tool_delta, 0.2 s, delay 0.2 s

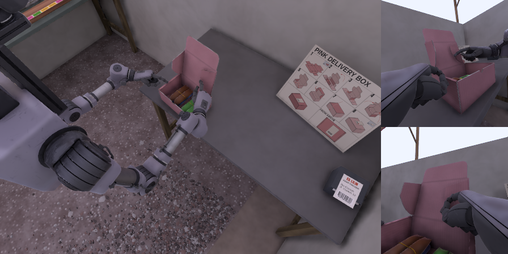R -31 902 669, -27 56 78, 55 -58 60, 0, tips 32 78 94, 26 109 121, 5 40 64, -11 37 59, -27 36 55. L -239 948 746, 56 75 -34, -82 45 -36, 0, tips 33 -78 95, 26 -111 121, 5 -40 64, -11 -37 59, -27 -36 55. Base. Camera 1810, -6 88 47, 100 6 0

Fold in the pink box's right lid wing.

R522462477496516510500t500500500i500503499m500500500r500500500l500500500 L499507507496499498500t501500500i498520505m500500500r500500500l500500500 B500500500
